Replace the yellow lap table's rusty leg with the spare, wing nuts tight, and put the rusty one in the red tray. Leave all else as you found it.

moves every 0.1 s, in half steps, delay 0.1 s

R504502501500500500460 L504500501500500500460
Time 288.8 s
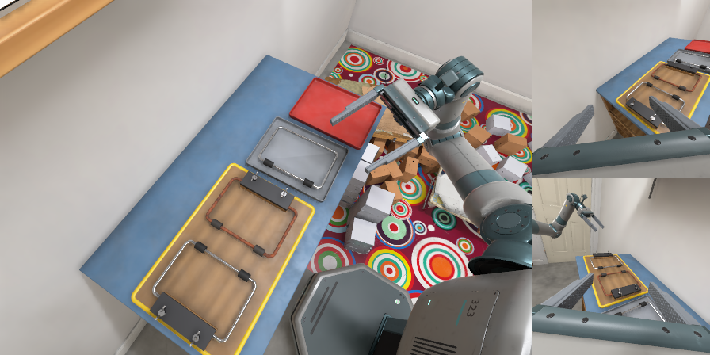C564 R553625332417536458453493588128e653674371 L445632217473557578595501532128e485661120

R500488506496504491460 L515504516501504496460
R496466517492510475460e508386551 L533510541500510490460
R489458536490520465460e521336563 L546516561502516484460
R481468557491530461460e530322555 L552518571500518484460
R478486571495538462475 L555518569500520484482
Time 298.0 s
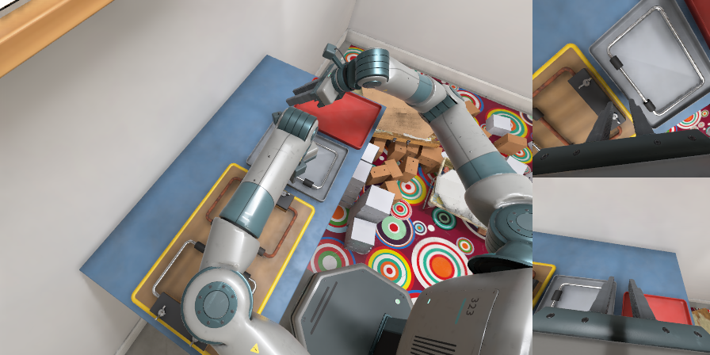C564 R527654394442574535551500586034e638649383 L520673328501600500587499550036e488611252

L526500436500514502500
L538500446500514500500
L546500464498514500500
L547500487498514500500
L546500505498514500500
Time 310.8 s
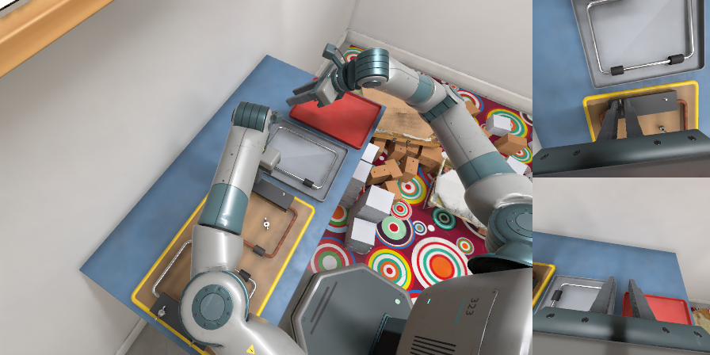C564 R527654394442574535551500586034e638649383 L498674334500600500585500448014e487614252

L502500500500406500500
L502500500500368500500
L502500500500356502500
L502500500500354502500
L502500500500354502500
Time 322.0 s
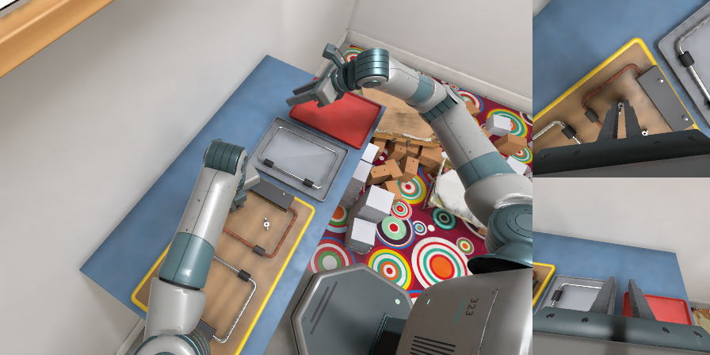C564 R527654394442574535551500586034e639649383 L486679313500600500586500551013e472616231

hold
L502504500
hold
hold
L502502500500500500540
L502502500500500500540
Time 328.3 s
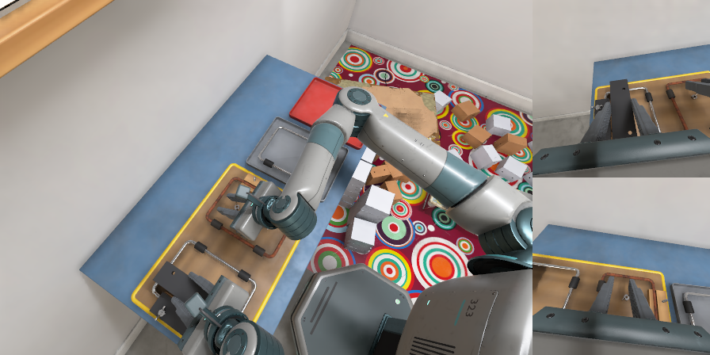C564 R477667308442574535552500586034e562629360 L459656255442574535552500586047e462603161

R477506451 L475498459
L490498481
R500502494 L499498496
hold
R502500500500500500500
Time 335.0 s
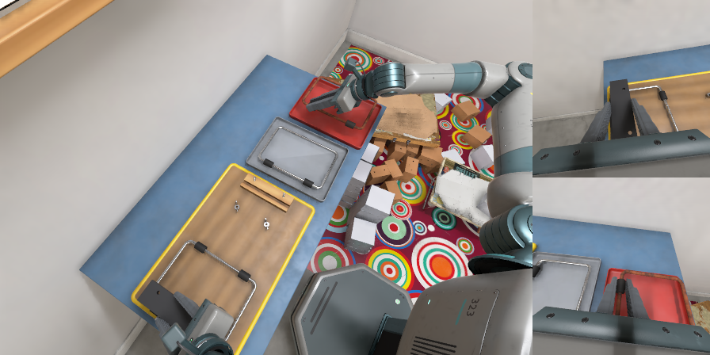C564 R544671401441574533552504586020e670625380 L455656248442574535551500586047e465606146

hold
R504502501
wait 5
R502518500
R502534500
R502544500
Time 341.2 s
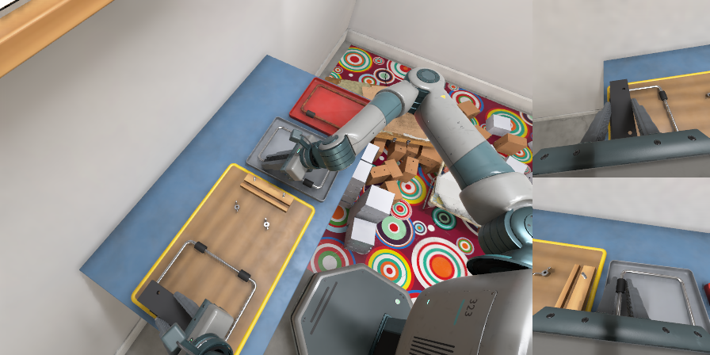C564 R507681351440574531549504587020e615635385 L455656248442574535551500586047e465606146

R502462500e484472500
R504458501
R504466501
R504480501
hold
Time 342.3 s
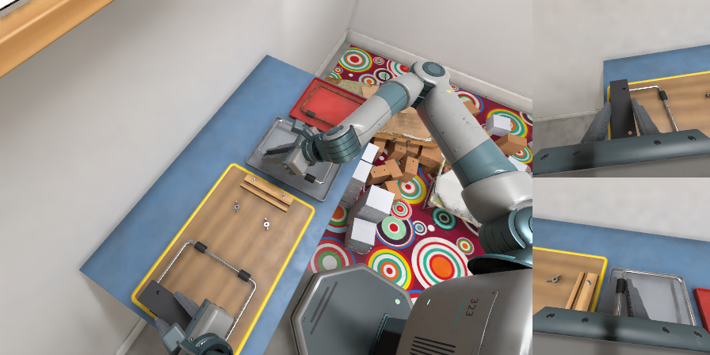C564 R507670351440574531549504587020e614629385 L455656248442574535551500586047e465606147

R425466395498500501500e346474455
R414484382498502501500e331480441
R411494377
R412498375498502501500
R412498373498500501500
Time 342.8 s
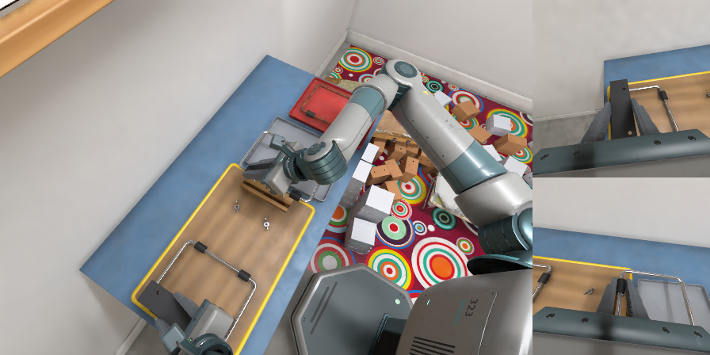C564 R492662331440574530550506586020e587624377 L454656248442574535551500586047e465606147

R414500373497500503500e354498399
R417512380497500503500e372502402
R426526393
R450544428498500501500
R477550461
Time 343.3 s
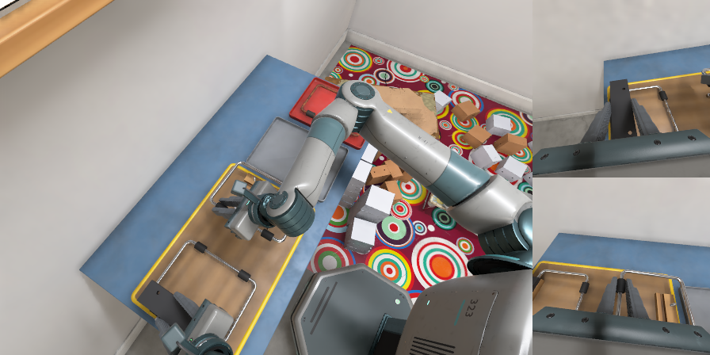C564 R474664305439574529551508586020e560624359 L455656248442574535551500586047e465606147

R497542489
hold
hold
hold
hold
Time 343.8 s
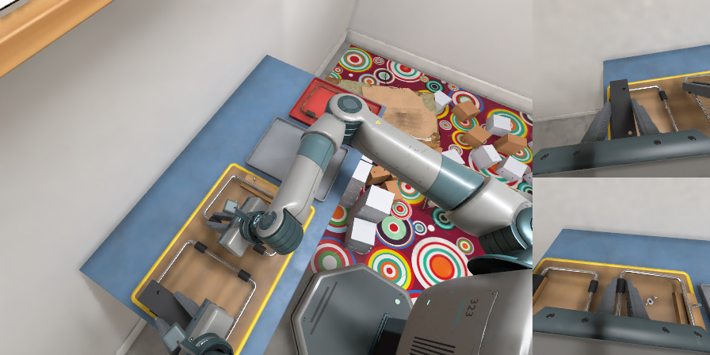C564 R470671300439574529551509586020e556629355 L455656248442574535551500586047e465606147

hold
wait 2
R501510502
R500518502
R500524502
R501522502
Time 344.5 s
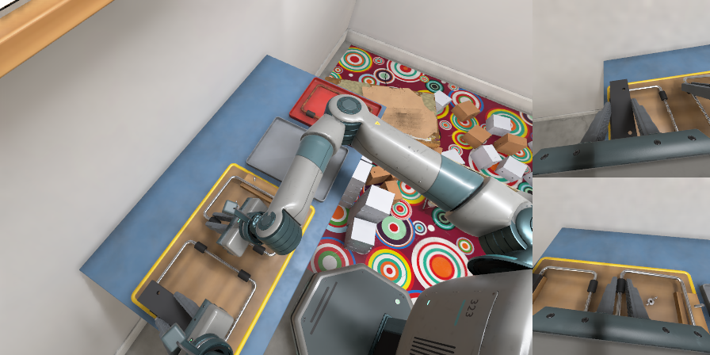C564 R470673301439574529551509586020e556630355 L455656248442574535551500586047e465606147

R503520503
R505520503
R505520503
R505518503
R505516503
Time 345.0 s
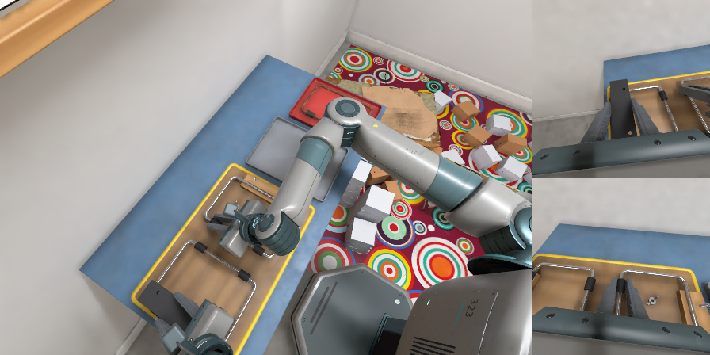C564 R470677301439574529551508586020e557633355 L455656248442574535551500586047e465606147

R503514503
R502510500
R502506499498500501500
hold
hold
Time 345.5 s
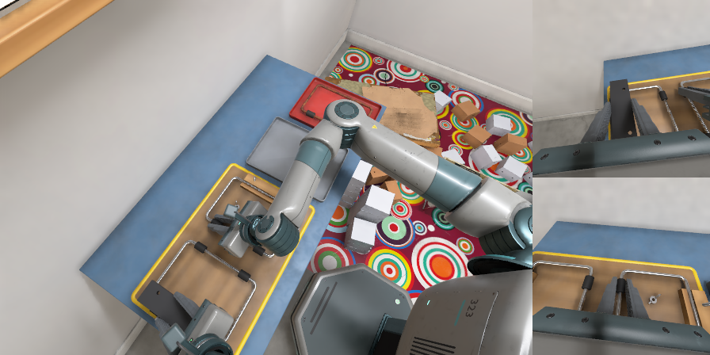C564 R470679301439574529551508586020e557634355 L455656248442574535551500586047e465606147

R502500499
R502500499498500501500
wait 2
R502500500498500501515
R502500500498500501509
hold
R502500500
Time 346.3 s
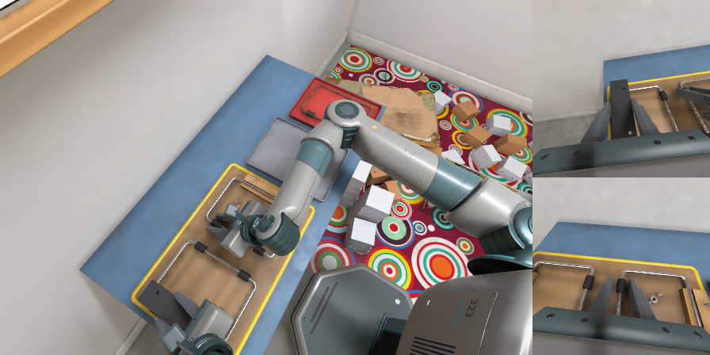C564 R470679301439574528551509586033e557635355 L455656248442574535551500586047e465606147

hold
hold
R502470500500500502505
R505436503e486454490
R515398520502500500500e499428506
R530388545 L507500506
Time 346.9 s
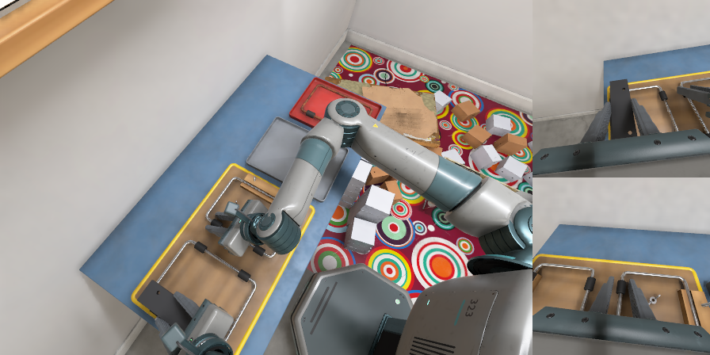C564 R470675301438574528551510585034e557633356 L455656248442574535551500586047e465606147

R551410583502500499500 L522500528
R570444615502500499500 L539502557
R583474636503500497500 L563504594e475486615
R588488644 L581508621e476482655
R588492642505502497500 L592508636e484480678
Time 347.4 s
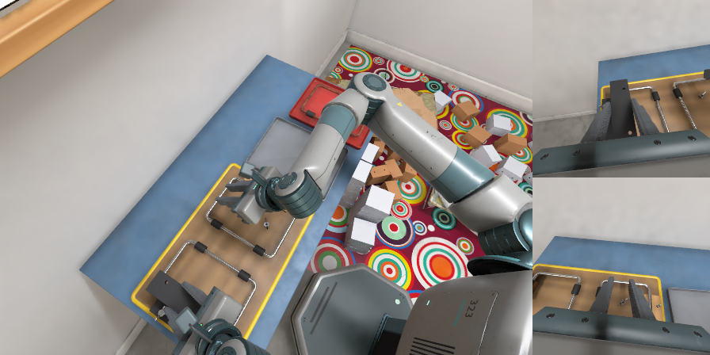C564 R480659318439574529551508586034e572623368 L459657255442574535551500586047e463605158

R588494642 L595510639e499488685
R588492642505500497500 L595508639e514490683
R588490642 L597508640500502500500e524498675
R588492642505500497500 L596508642e538500670
R588492642 L596508642e548504663
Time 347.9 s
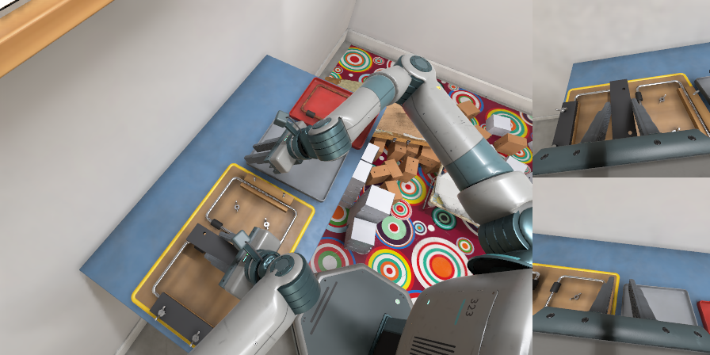C564 R498657348440574531551505586034e603622383 L478658284442574534551500586047e463600199

R588494642 L594508641e558506655
R588492642502500499500 L595508639e565508644
R587492639505500497500 L593514637e571514635
R582492634 L588522627e571518619
R569494612 L565540595
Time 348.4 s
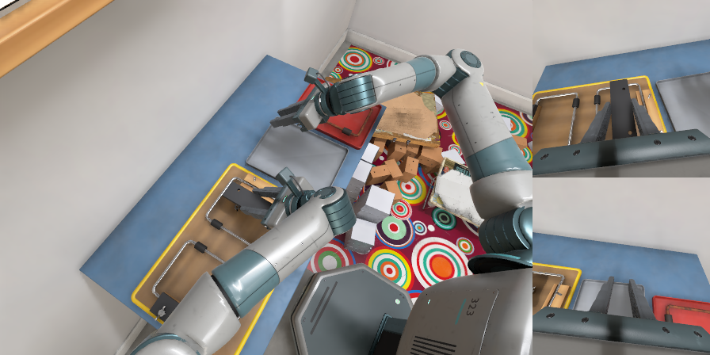C564 R516655377441574533551502586034e634622387 L497660313442574534551501586047e476601234

R555496586502502499500 L539552557
R533498550 L515544522
R515500522
L502508500
hold
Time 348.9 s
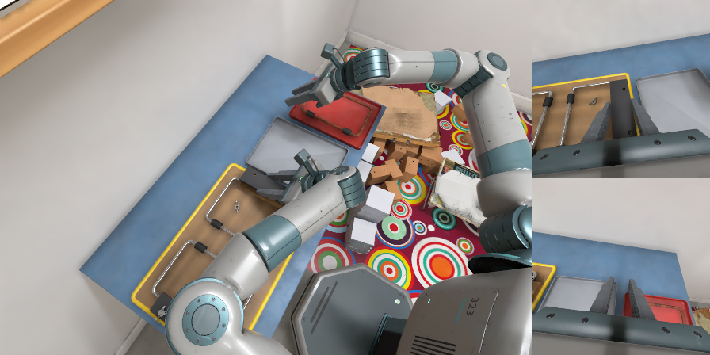C564 R526654394442574535552500586034e648622386 L506668326442574535552500586047e484607247

hold
R504502501
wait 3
L502502500
L502506500
L502510500
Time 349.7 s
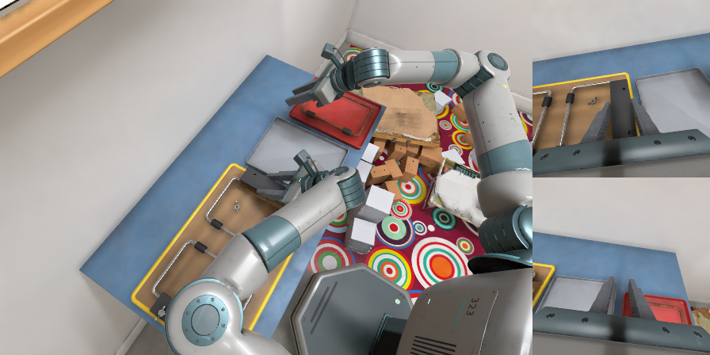C564 R526654394443574535552500586034e648622386 L506668326442574535552500585047e484607247

L502514500
L503514503
L503514503
L504514501
L502514500
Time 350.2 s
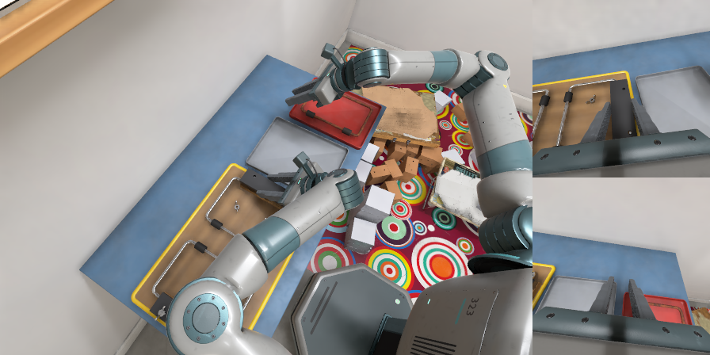C564 R526654394443574535552500586034e648622386 L506671326442574535552500585047e484608247

R502502499 L502514499
L502514500
L502514500
R504502501 L502514500
L502512500
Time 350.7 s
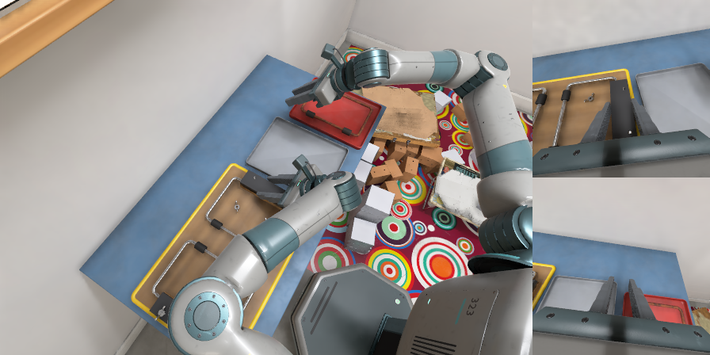C564 R526654394443574535552500586034e648622386 L506674326442574535552500585047e484610247

hold
hold
hold
L504500501500498500515
hold
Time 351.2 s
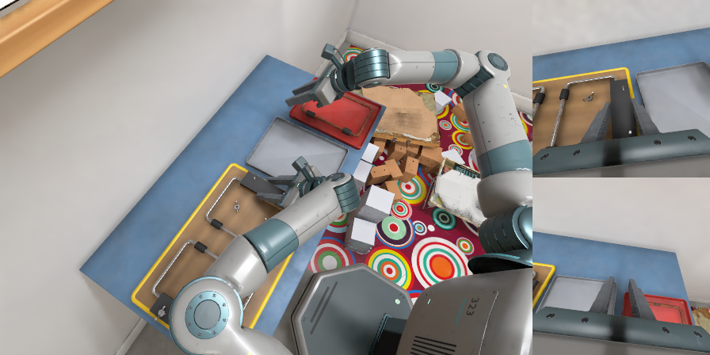C564 R526654394443574535552500586034e648622386 L506675326442574535552500585047e484611247

hold
L502502500
L500486500
L498456500
L489438495488512497500
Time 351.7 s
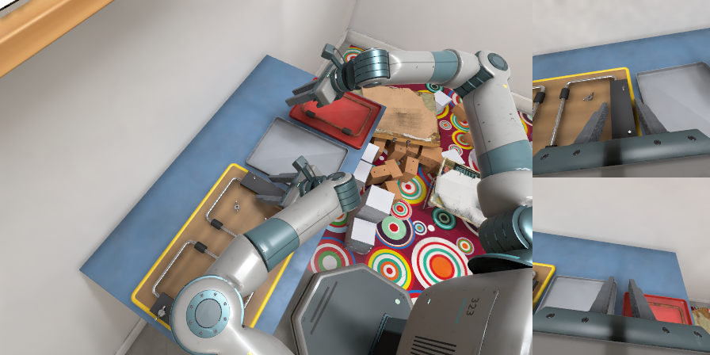C564 R526654394443574535552500586034e648622386 L506675326442574534551500586062e484611248

L477446486467532492500
L463472476446552484500
L454496470436568478500
L451510467435576473500
L451514467440580468500
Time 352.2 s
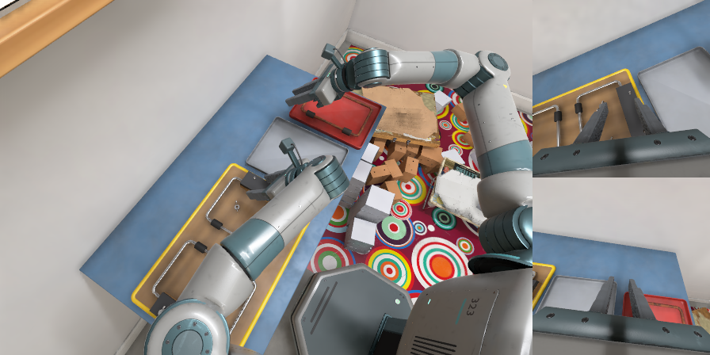C564 R526654394442574535552500586034e648622386 L500666323455585527571515569062e479603239

L451516465447584466500
L451514465452586463500
L454512468462580464500
L463510474471566468500
L476508482481546477500
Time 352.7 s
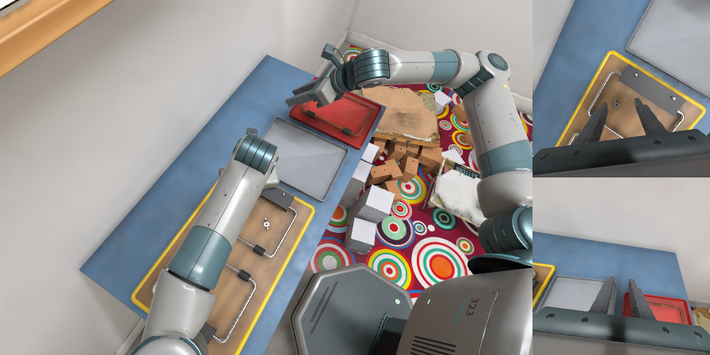C564 R526654394443574535552500586034e648622386 L489669315489599507599510511062e474606231

L488504491491526487500
hold
hold
hold
hold
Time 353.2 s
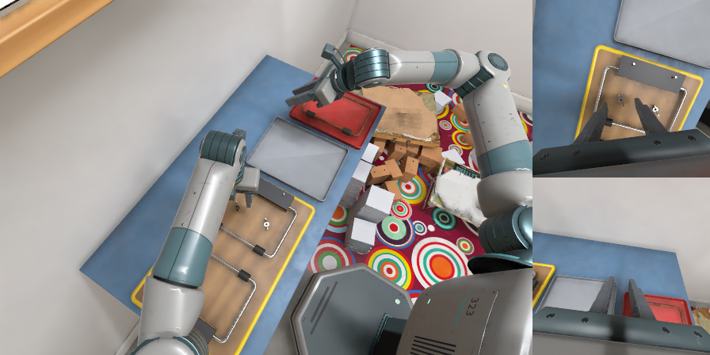C564 R526654394443574535552500586034e648622386 L486670313501600500599500490062e473609231

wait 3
L502520500500500502468
L502538500
L502548500
L502544500
L502538500
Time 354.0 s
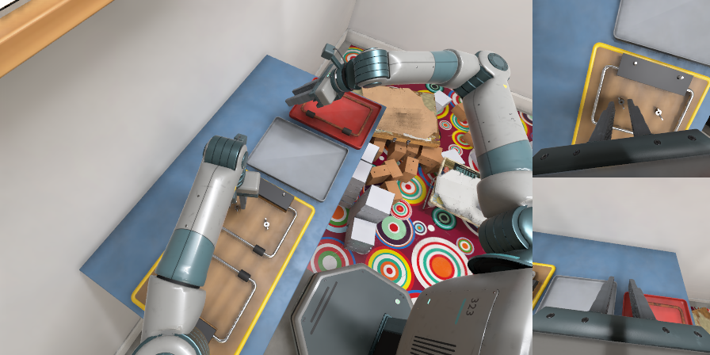C564 R526654394443574535552500586034e648622386 L486675313500600500599500490030e473611231

L502534499
L502524500
hold
L504504501
hold
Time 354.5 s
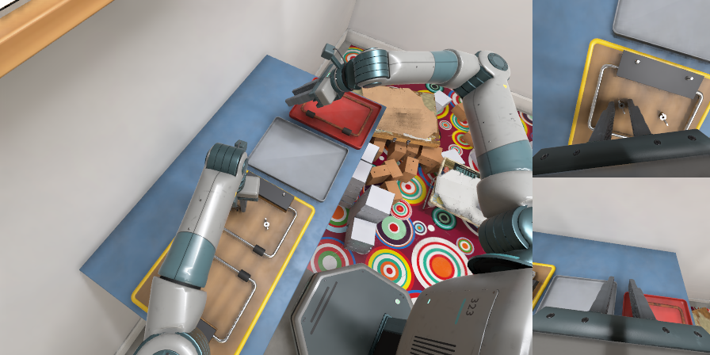C564 R526654394443574535552500586034e648622386 L486681313500600500599500490030e472615231

hold
hold
L502500500500500500470
hold
hold
hold
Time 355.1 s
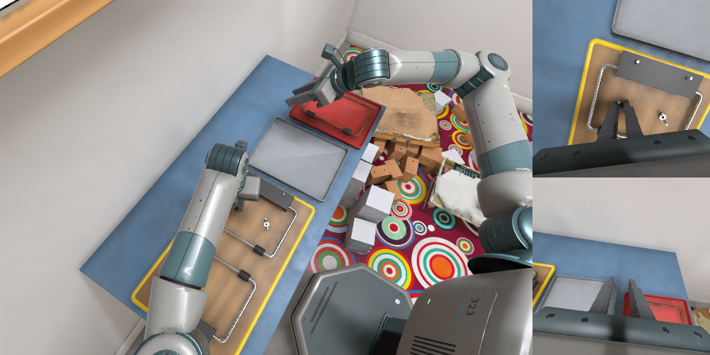C564 R526654394443574535552500586034e648622386 L486681313500600500599500490014e472615231

L502496500
L502472500
L506446508
L523428533
L542430564
L559452593
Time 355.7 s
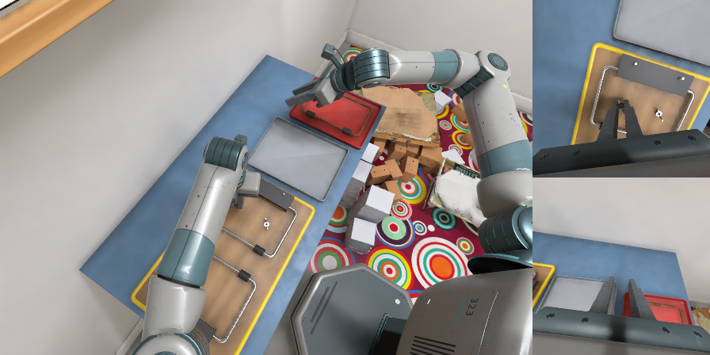C564 R526654394443574535552500586034e648622386 L486674314500600500599500490013e473611232

L566476605
L556504588
L538518561
L519522532
L509520513
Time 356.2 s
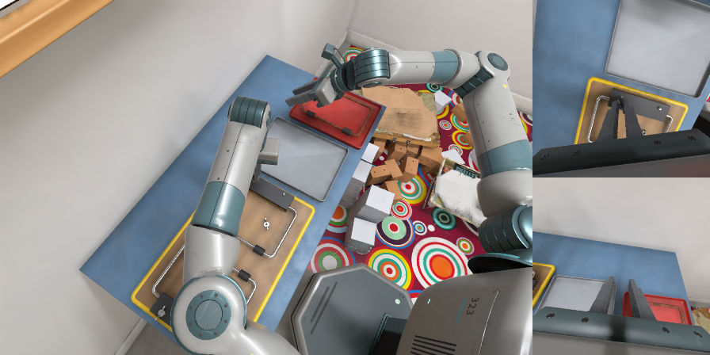C564 R526654394443574535552500585034e648622386 L498669332500600499599500490013e487608250

L503516505
L504514501
hold
hold
hold
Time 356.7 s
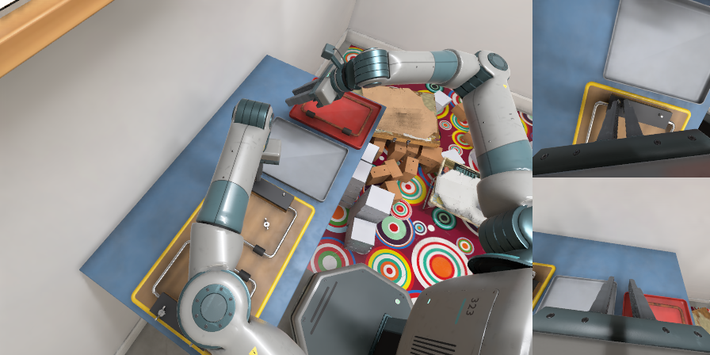C564 R526654394443574535552500586034e648622386 L498672334500600500599500490013e487610251

hold
L502504500
L502508500500508500500
L502508500500546500500
L502506500500590500500
L502504500500624500500
L502504500500638500500
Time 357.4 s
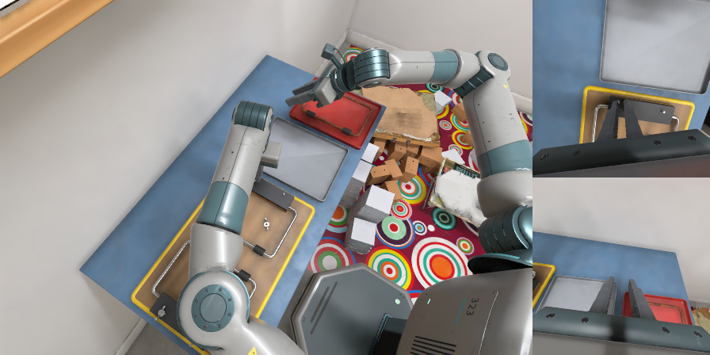C564 R526654394443574535552500586034e648622386 L498673334500600500595500469013e487611251

L502504500498642500500
L502502500498642501500
L502502500500610502500
L502502500500566500500
hold
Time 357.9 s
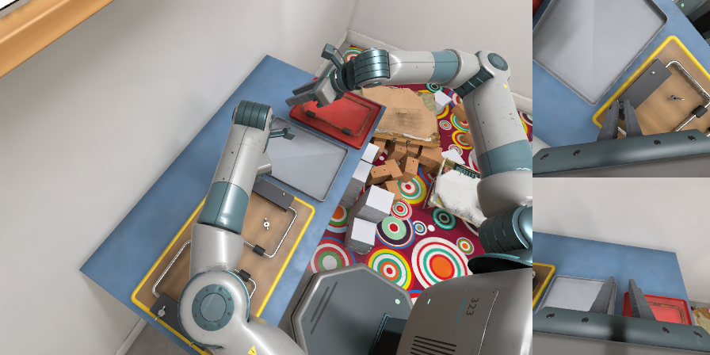C564 R526654394443574535552500586034e648622386 L498673334500600500527500404013e487612251

hold
hold
hold
L502502500500500500523
hold
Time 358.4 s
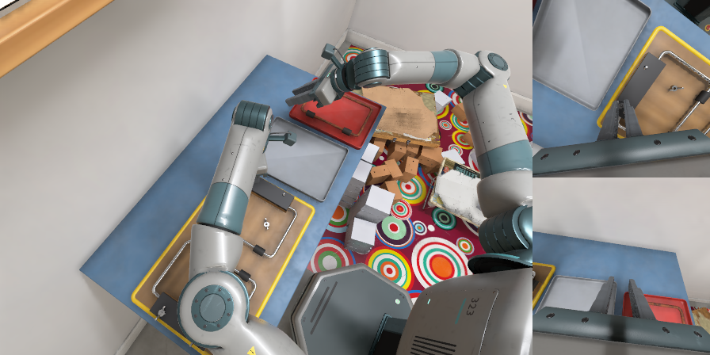C564 R526654394443574535552500586034e648622386 L498673334500600500516500401013e487612251

hold
hold
L508500502500498500500
L520496501500494500500
L533492498500490502500
L544492490500486502500
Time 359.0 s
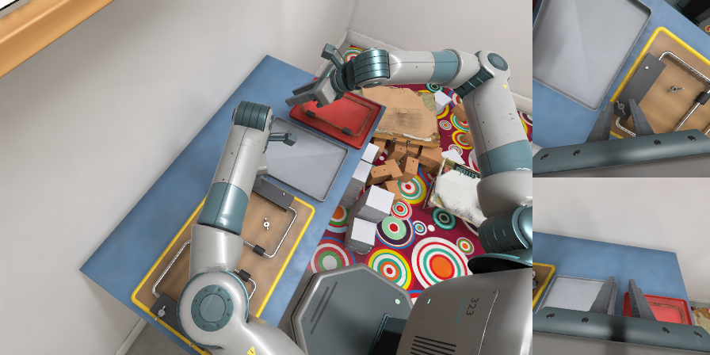C564 R526654394443574535552500586034e648622386 L499673334500600500517500402036e487612251

L544496482500484500500
L536500472500484500500
L521502464500484500500
L508502461498484500500
L489502460498484500500
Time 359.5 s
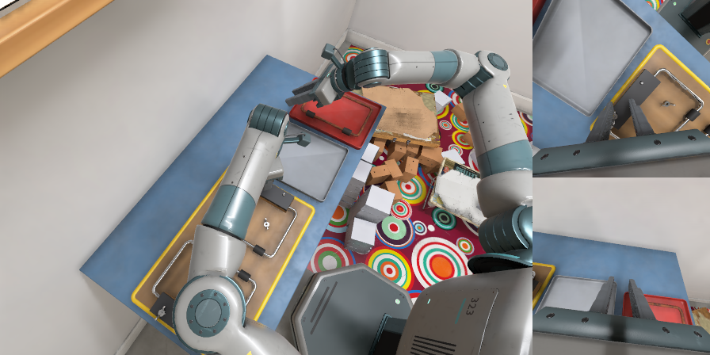C564 R526654394443574535552500586034e648622386 L506672330499600501528501404037e485611249

L466500465498484500500
L447500472500484500500
L444500486500484500500
L450502502500484500500
L466502522498484500500
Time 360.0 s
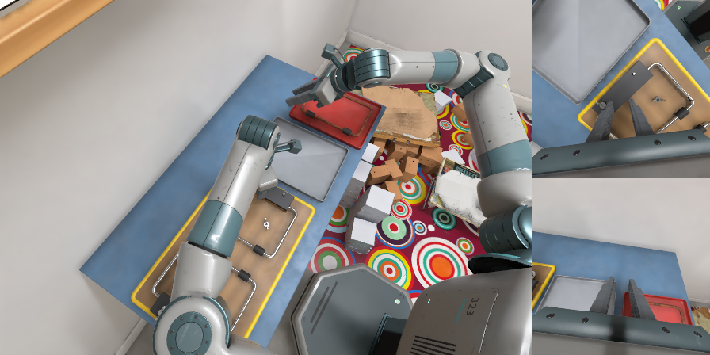C564 R526654394443574535552500586034e648622386 L500672323500600500539500408036e480611242

L481502536498484500500
L497502545500484502500
L513502547501484502500
L538502547501484502500
L555500543502486500500
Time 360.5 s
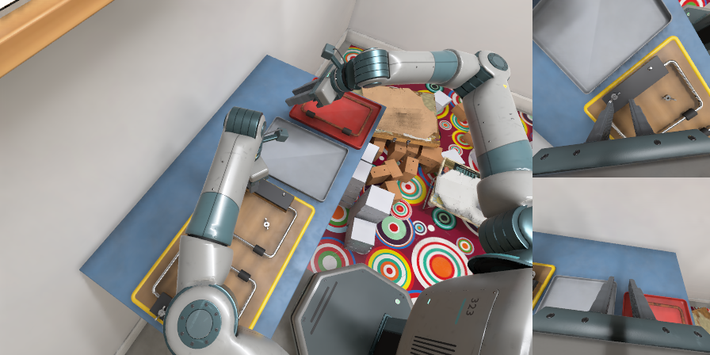C564 R526654394443574535552500586034e648622386 L495672329500600499549499413036e484611247

L563500528500486500500
L559500511500486500500
L548500489500484500500
L535502474502484500500
L521500464500484500500
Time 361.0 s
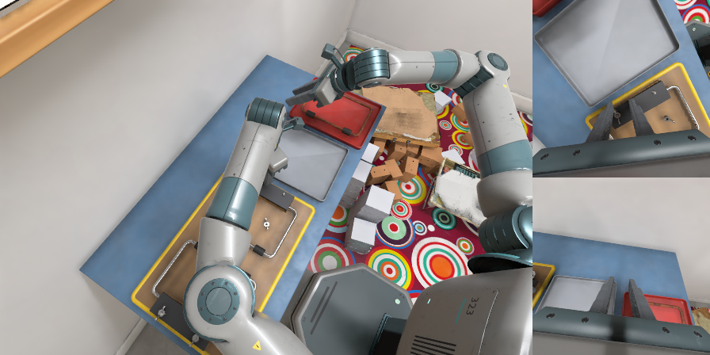C564 R526654394443574535552500586034e648622386 L506672334500600500558500419036e489611253

L505500456500484500500
L481500452498484500500
L462502455500484500500
L453502467498484500500
L452502486498484500500
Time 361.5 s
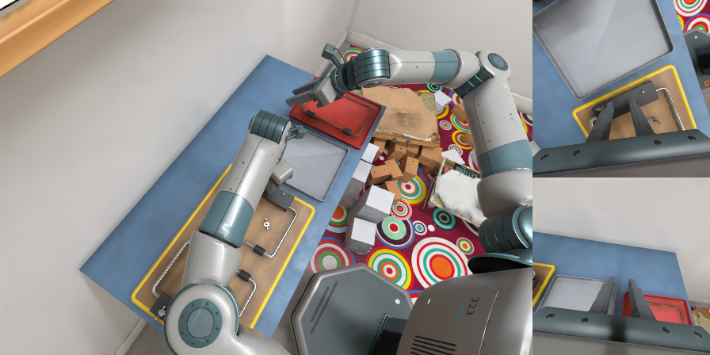C564 R526654394442574535552500586034e648622386 L506672326500600500567501426036e483611246

L461500509498484500500
L469502525500484500500
L481502536500484502500
L497502547500484502500
L521500557500484502500
